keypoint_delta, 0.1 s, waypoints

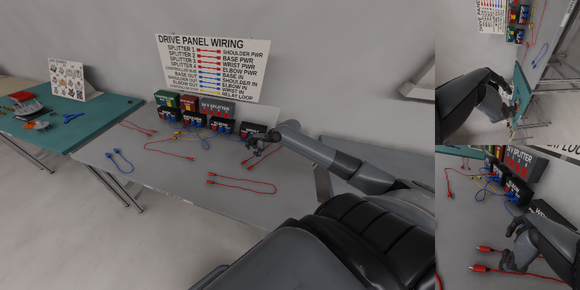R 175 541 508, -28 94 -21, -39 9 91, 16, tips 17 24 107, 26 69 109, 6 44 75, -13 40 67. L -576 312 117, -69 64 35, -31 18 -93, 15, tips 17 -24 123, 25 -69 125, 6 -44 75, -13 -40 66. Base. Head -31 44. Camera 598, 0 70 72, 100 0 0

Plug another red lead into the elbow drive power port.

R502510504498501506502500498t500500500i500500500m500500500r500500499 L499500499498501495501500504t499500500i501499500m500500499r500500500 B500500501 E502500
